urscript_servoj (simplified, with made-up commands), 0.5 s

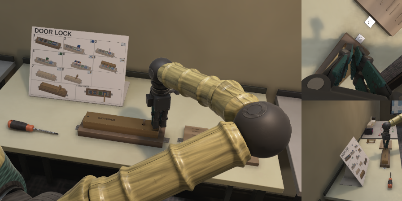R joints 142 55 36 116 -70 -72 105, 646 -345 85, 1 -2 -100, -87 -50 0, 7. Torso joints 519. Base. Camera -261 -536 910, 76 19 -62, 28 -96 5
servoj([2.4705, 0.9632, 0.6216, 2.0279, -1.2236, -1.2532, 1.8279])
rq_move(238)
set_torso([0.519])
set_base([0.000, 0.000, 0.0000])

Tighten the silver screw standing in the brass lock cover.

servoj([2.5058, 0.9467, 0.5743, 2.0374, -1.2071, -1.2352, 2.2415])
rq_move(255)
set_base([0.000, 0.000, -0.0002])
